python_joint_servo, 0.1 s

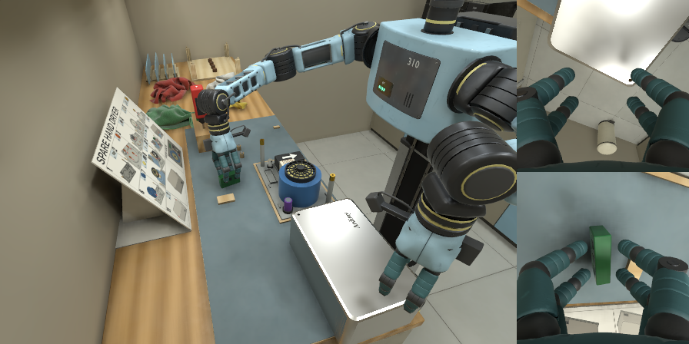R joints 76 21 -80 61 -92 82 116, 574 -90 914, -5 21 -98, -20 96 22, 31, tips 18 -24 131, 19 24 131, -19 23 131, -19 -23 131. L joints 125 91 -115 114 -86 99 -127, 383 417 1042, 0 0 -100, -87 -49 0, 58, tips 18 37 131, 19 -37 131, -19 -37 131, -19 37 131. Torso joints 722. Base. Camera 656 580 1440, -20 -76 -62, -96 28 -3
right.servo_j([1.323, 0.366, -1.398, 1.062, -1.614, 1.430, 2.030])
right.gripper.move(0.031)
right.move_thumb(0.018, -0.024, 0.131)
right.move_index(0.019, 0.024, 0.131)
right.move_middle(-0.019, 0.023, 0.131)
right.move_ring(-0.019, -0.023, 0.131)
left.servo_j([2.187, 1.584, -2.012, 1.994, -1.507, 1.735, -2.211])
left.gripper.move(0.058)
left.move_thumb(0.018, 0.037, 0.131)
left.move_index(0.019, -0.037, 0.131)
left.move_middle(-0.019, -0.037, 0.131)
left.move_ring(-0.019, 0.037, 0.131)
torso.move(0.722)
base.move(0.000, 0.000, 0.000)

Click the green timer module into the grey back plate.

right.servo_j([1.317, 0.368, -1.400, 1.062, -1.618, 1.422, 2.029])
right.gripper.move(0.032)
right.move_middle(-0.019, 0.024, 0.131)
left.move_ring(-0.019, 0.038, 0.132)
